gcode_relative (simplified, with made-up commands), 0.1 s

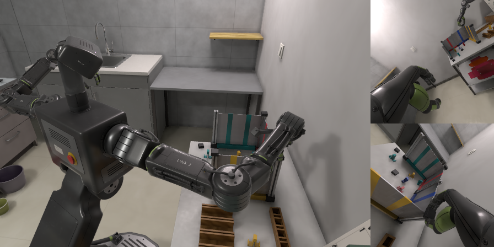R 450 -555 237, 11 -18 -98, 87 49 1, 24, tips 15 27 124, 24 65 125, 7 65 125, -10 43 56, -22 42 51. L 339 425 337, 23 -26 -94, -60 72 -35, 44, tips 15 -17 124, 23 -76 125, 6 -76 125, -10 -40 66, -21 -39 60. Base. Camera -341 -692 793, 70 51 -50, 59 -81 0

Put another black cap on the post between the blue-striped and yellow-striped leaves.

T1 G91 G1 X-0.5 Y0.4 Z-2.8 A0.0 B0.0 C0.0 S9.1
T2 G91 G1 X-0.2 Y0.4 Z-0.1 A0.0 B0.0 C0.0 S44.8
